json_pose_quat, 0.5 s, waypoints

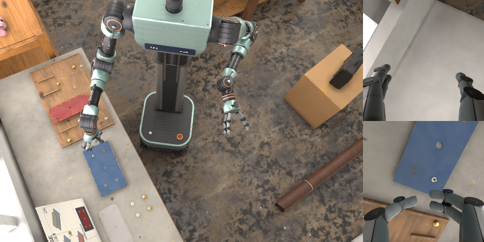R 485 -357 942, 18 -5 -98, 87 -46 18, 20, tips 0 -19 130, 12 18 131, -12 18 131. L 386 371 1171, 90 36 -23, -43 78 -45, 126, tips 0 75 145, 12 -74 147, -12 -74 147. Base. Camera 922 62 2539, -37 2 -93, -11 99 7
{"right": {"position": [0.485, -0.357, 0.942], "rotation": [0.069, 0.852, 0.516, 0.063], "gripper": 0.020, "thumb": [0.000, -0.019, 0.130], "index": [0.012, 0.018, 0.131], "middle": [-0.012, 0.018, 0.131]}, "left": {"position": [0.386, 0.371, 1.171], "rotation": [0.620, -0.328, 0.712, -0.030], "gripper": 0.126, "thumb": [0.000, 0.075, 0.145], "index": [0.012, -0.074, 0.147], "middle": [-0.012, -0.074, 0.147]}, "base": [0.000, 0.000, 0.000]}

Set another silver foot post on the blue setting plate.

{"right": {"position": [0.278, -0.338, 0.929], "rotation": [0.101, 0.900, 0.415, 0.084], "index": [0.012, 0.019, 0.131]}, "left": {"position": [0.384, 0.371, 1.171]}, "base": [0.000, 0.000, 0.001]}
